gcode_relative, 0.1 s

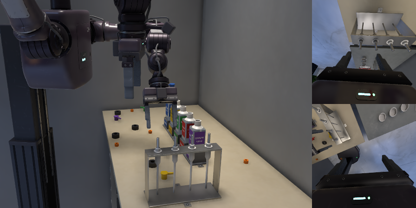R 375 -401 450, 0 0 -100, 0 -100 0, 110. L 435 -182 271, 11 -46 -88, 97 24 0, 77. Base. Camera 489 -1134 634, -7 95 -29, 100 8 1

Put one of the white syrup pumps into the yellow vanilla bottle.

T2 G91 G1 X-2.4 Y-4.4 Z-2.6 A0.1 B-0.3 C0.6 S76.9
